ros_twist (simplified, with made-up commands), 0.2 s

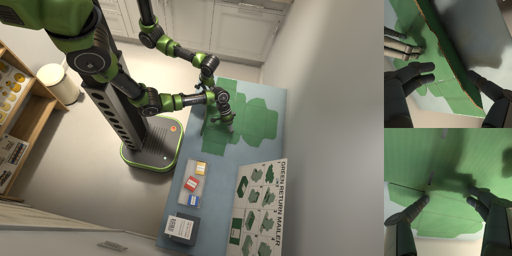R 558 -43 921, 20 15 -97, -48 88 4, 72, tips 0 -45 145, 12 45 146, -12 44 147. L 437 82 966, 37 -30 -88, -68 55 -48, 54, tips 0 41 132, 12 -30 131, -12 -30 131. Base. Camera 476 -634 2105, -8 40 -91, 97 22 1

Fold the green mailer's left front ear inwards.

right_twist: {linear: {x: 0.000, y: 0.000, z: 0.000}, angular: {x: 0.00, y: 0.00, z: 0.00}}
right_gripper: {position: 0.069}
right_thumb: {thumb_x: 0.000, thumb_y: 0.000, thumb_z: 0.000}
right_index: {index_x: 0.000, index_y: -0.005, index_z: -0.001}
right_middle: {middle_x: 0.000, middle_y: 0.000, middle_z: 0.000}
left_twist: {linear: {x: -0.026, y: 0.042, z: 0.000}, angular: {x: -0.07, y: -0.08, z: -0.50}}
left_gripper: {position: 0.045}
left_thumb: {thumb_x: 0.000, thumb_y: -0.009, thumb_z: -0.004}
left_index: {index_x: 0.000, index_y: 0.000, index_z: 0.000}
left_middle: {middle_x: 0.000, middle_y: 0.000, middle_z: 0.000}
cmd_vel: {linear: {x: 0.000, y: 0.000}, angular: {z: 0.00}}
